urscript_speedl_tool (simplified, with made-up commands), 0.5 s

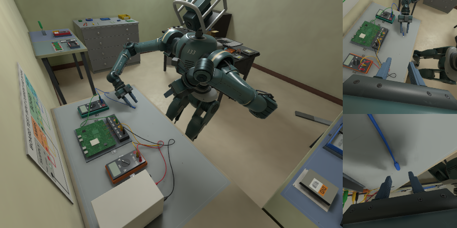R -214 668 850, 62 71 -34, 48 0 88, 46. L 24 392 587, -47 76 46, 71 1 71, 46. Base. Camera 709, 4 66 75, 100 -6 0

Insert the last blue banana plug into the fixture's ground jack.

right: speedl(in_tool([0.006, -0.001, 0.006, 0.00, 0.00, 0.00]), a=5)
right: rq_move(149)
left: speedl(in_tool([0.000, 0.000, 0.000, 0.00, 0.00, 0.00]), a=5)
left: rq_move(149)
set_base([0.000, 0.000, 0.000])
